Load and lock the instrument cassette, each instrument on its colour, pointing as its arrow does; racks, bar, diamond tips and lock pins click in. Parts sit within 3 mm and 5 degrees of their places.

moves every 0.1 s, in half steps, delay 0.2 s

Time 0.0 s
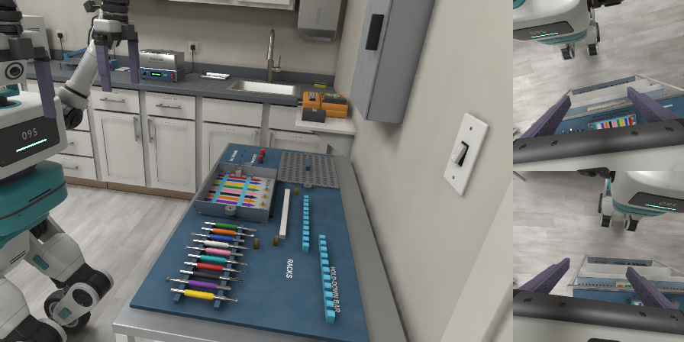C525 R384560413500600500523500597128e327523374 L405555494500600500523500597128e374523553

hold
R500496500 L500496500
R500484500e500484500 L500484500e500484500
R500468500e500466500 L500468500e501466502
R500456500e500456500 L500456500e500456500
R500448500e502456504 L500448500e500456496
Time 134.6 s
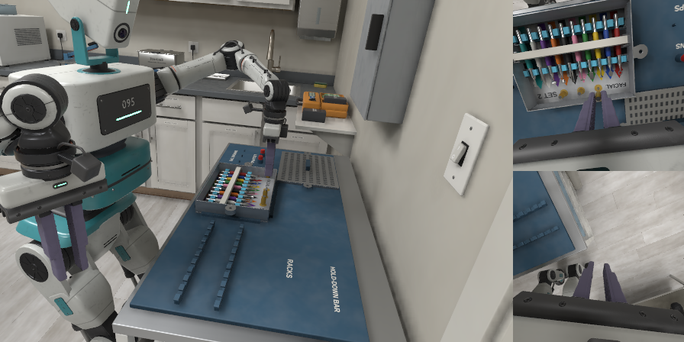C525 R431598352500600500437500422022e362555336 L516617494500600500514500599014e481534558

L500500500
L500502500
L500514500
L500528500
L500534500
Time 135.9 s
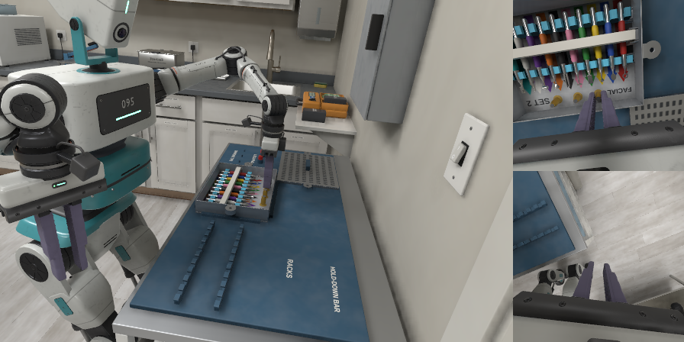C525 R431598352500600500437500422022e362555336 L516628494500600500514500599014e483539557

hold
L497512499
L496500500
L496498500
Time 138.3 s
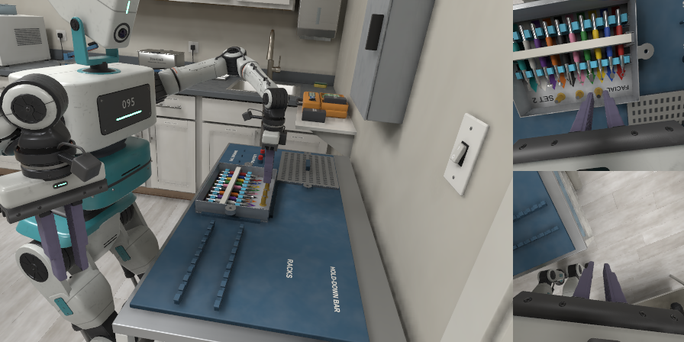C525 R431598352500600500437500422022e362555336 L516623494500600500514500599022e482539559

hold
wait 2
L500506500
L500514500
L500518500
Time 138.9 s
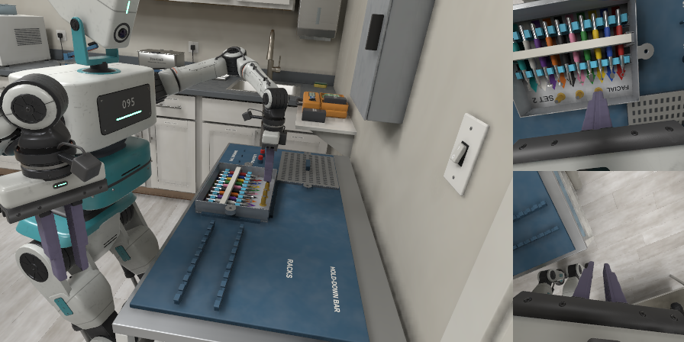C525 R431598352500600500437500422022e362555336 L516623494500600500514500599000e482539559

L500520500
L500530500
L501536502
L500540504e502506499
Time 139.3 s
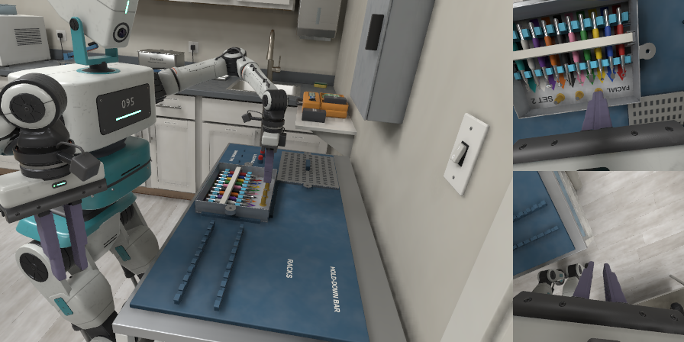C525 R431598352500600500437500422022e362555336 L516624494500600500514500599000e483540558

L501534502498500501500
L503522501
L503508501
L504506500
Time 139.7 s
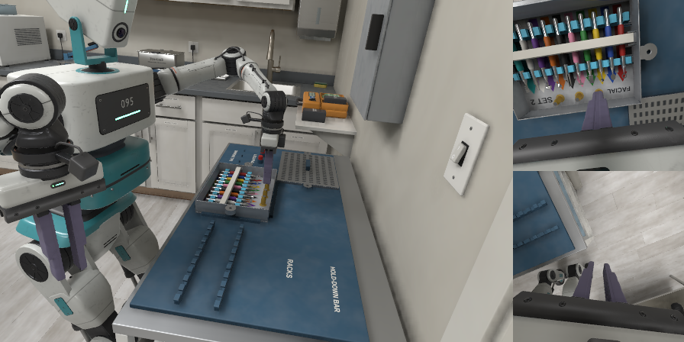C525 R431598352500600500437500422022e362555336 L516625494501600500514500599000e483539558

L504504500
hold
hold
L504500498
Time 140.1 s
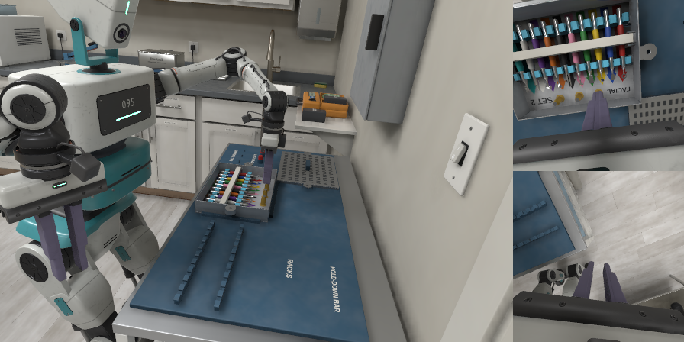C525 R431598352500600500437500422022e362555336 L516625494499600500514500599000e483540558

L504498498499500498522
L500496500
hold
hold
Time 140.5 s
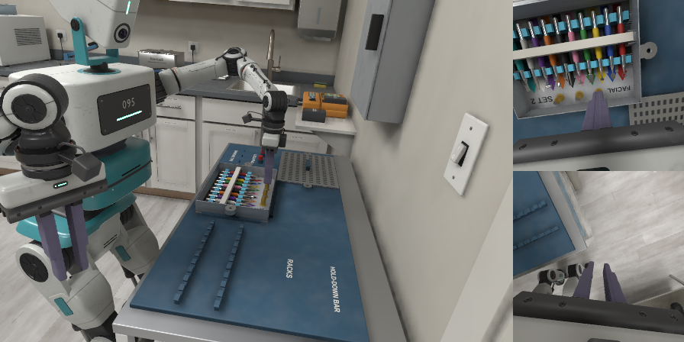C525 R431598352500600500437500422022e362555336 L516625494500600500514500599000e483540559

hold
hold
L500502500
L500510500
L500518500
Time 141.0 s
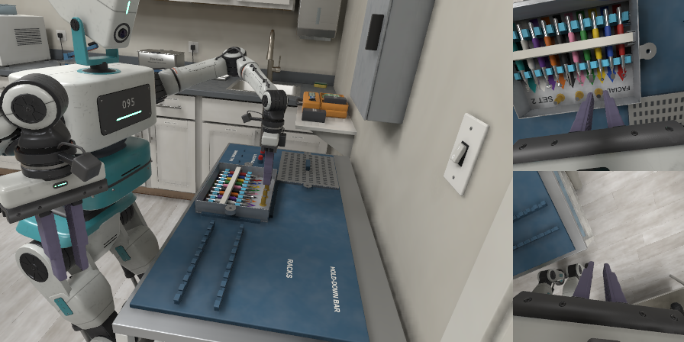C525 R431598352500600500437500422022e362555336 L516624494500600499514501599022e482539559

L500522500
L500520500
L500512500
hold
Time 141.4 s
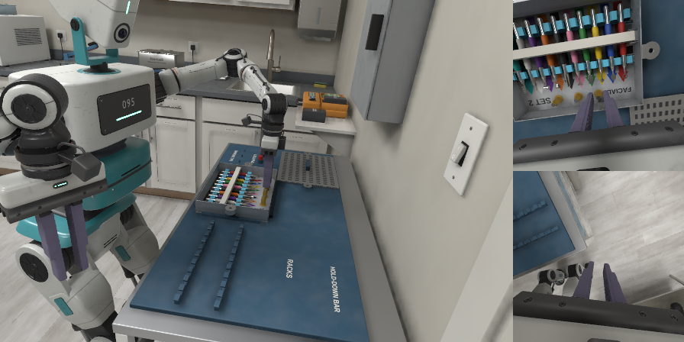C525 R431598352500600500437500422022e362555336 L516627494500600500514500599022e483541559

hold
L500500500500500500478
hold
hold
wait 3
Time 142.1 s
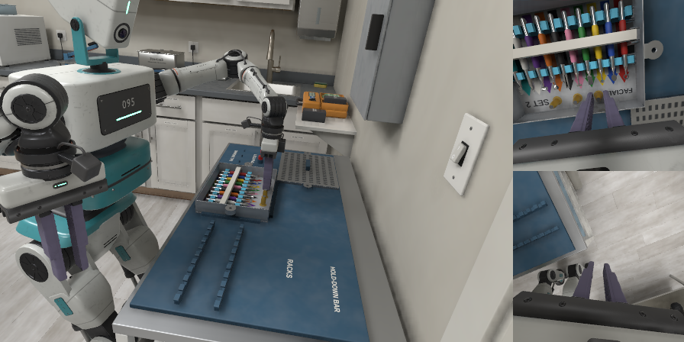C525 R431598352500600500437500422022e362555336 L516629494500600499514500599022e483541559

hold
L502498499
hold
hold
L502496499500500500510
L500496500500500500508
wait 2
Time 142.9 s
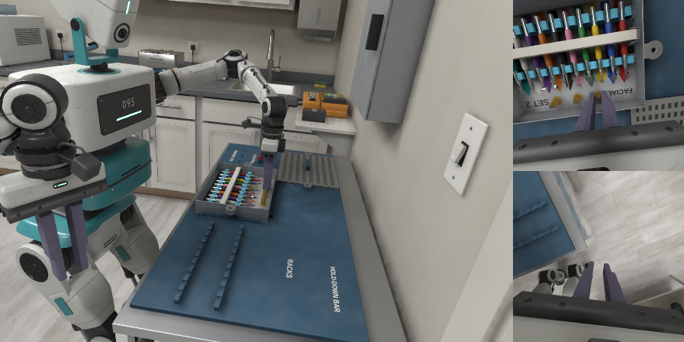C525 R431598352500600500437500422022e362555336 L516629494500600500514500599014e483541558

hold
L500502500
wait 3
L500484500
L499466498
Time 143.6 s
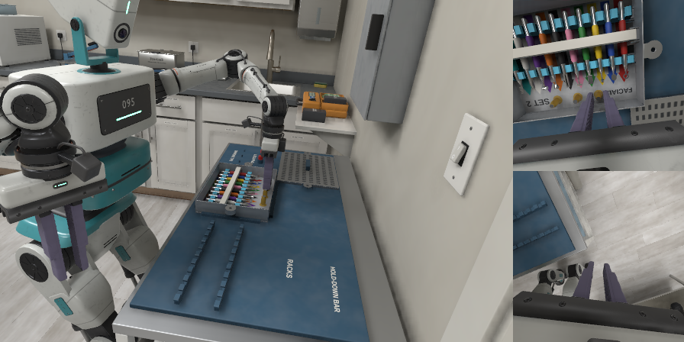C525 R431598352500600500437500422022e362555336 L516628494500600500514500599022e483541559

L496464486
L496476471500500500478
L492488442e513480451
L487496420
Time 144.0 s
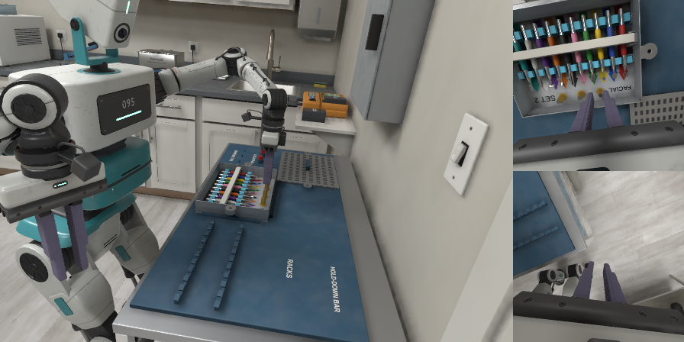C525 R431598352500600500437500422022e362555336 L516622492500600499514501599022e483539558

L488498412
L488502418
L491508445
L494512472
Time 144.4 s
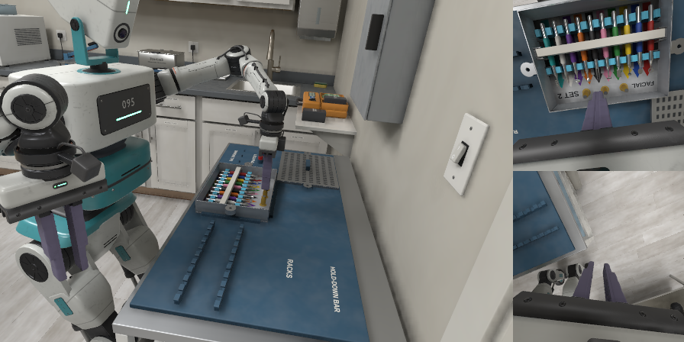C525 R431598352500600500437500422022e362555336 L514621475500600500514500599000e486537545

L498508490
hold
L500502500
hold
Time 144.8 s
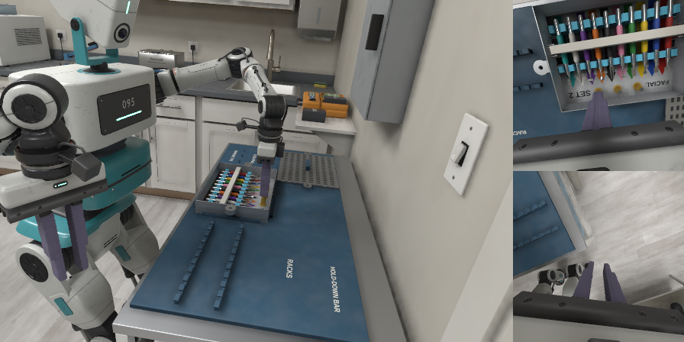C525 R431598352500600500437500422022e362555336 L513623469500600500514500599000e488538538

hold
L500506500
L500512500
L500514500
L500520500
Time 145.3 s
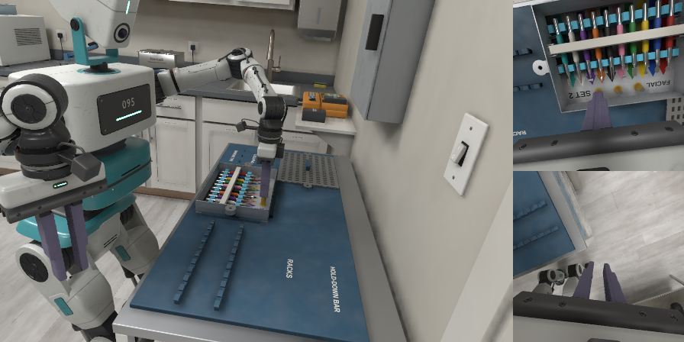C525 R431598352500600500437500422022e362555336 L513624469500600499514501599000e488538538

L500528500
L501536502
L501538502
hold
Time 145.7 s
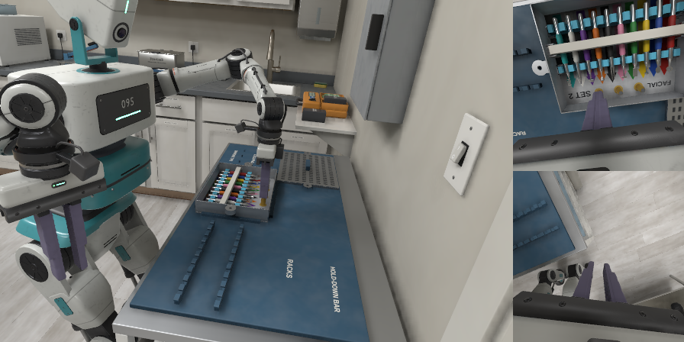C525 R431598352500600500437500422022e362555336 L512625469500600499514500599000e489539538

L503520501e501500493
L503508501
L503504501
hold
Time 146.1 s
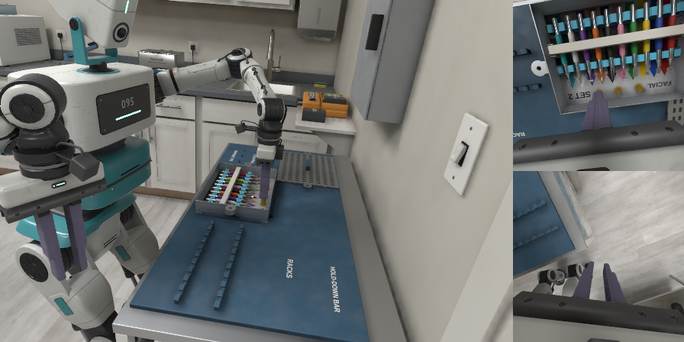C525 R431598352500600500437500422022e362555336 L512625469500600500514500599000e489538538

hold
hold
L502500499
L502496499502500499522
hold
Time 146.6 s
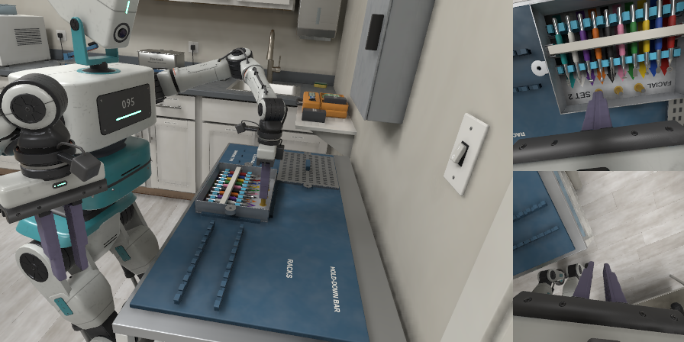C525 R431598352500600500437500422022e362555336 L512625469500600499514501599000e488538538

hold
hold
hold
hold
